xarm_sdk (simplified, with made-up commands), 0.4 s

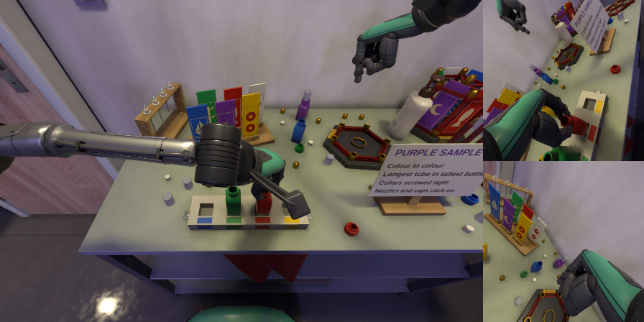R 602 -284 1063, 0 0 -100, 87 49 0, 0, tips 21 44 80, 17 48 125, 6 43 74, -10 40 66, -22 39 60. L 379 -51 916, 3 0 -100, -77 64 -2, 15, tips 16 -30 124, 24 -60 125, 7 -60 125, -10 -42 56, -22 -42 51. Base. Head 0 40. Camera 145 0 1279, 66 0 -75, 0 -100 0
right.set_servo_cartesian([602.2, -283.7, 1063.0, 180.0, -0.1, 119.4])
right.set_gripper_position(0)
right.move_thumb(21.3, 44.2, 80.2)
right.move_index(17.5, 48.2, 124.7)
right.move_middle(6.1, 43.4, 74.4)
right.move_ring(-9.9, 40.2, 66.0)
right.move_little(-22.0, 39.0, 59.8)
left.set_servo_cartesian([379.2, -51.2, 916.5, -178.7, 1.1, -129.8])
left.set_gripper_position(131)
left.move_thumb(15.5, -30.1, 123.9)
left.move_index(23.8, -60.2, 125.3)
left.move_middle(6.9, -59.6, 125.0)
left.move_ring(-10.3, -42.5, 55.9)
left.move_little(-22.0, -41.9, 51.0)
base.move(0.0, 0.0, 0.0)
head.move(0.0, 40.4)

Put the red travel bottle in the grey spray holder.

right.move_thumb(21.4, 43.9, 80.2)
right.move_index(17.5, 48.1, 124.8)
right.move_middle(6.0, 43.0, 74.3)
right.move_ring(-9.9, 40.1, 66.3)
right.move_little(-22.0, 39.0, 59.7)
left.set_servo_cartesian([378.9, -50.9, 911.8, -177.0, 4.0, -131.0])
left.set_gripper_position(2)
left.move_thumb(15.6, -44.9, 119.3)
left.move_index(22.5, -53.3, 123.1)
left.move_middle(6.1, -50.4, 120.9)
left.move_ring(-10.4, -43.2, 55.9)
left.move_little(-21.6, -41.8, 51.0)
